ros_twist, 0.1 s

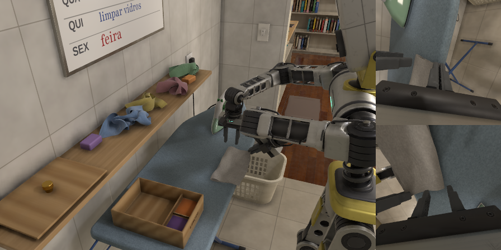R 442 -171 930, 1 0 -100, 100 -6 1, 38. L 351 -171 895, 67 -25 -70, -72 4 -70, 2. Base. Camera 236 941 1653, 30 -81 -50, -94 -33 -2

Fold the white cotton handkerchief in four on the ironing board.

right_twist: {linear: {x: 0.000, y: 0.000, z: -0.020}, angular: {x: 0.00, y: 0.00, z: 0.00}}
right_gripper: {position: 0.038}
left_twist: {linear: {x: 0.000, y: 0.000, z: 0.000}, angular: {x: 0.00, y: 0.00, z: 0.00}}
left_gripper: {position: 0.000}
cmd_vel: {linear: {x: 0.000, y: 0.000}, angular: {z: 0.00}}
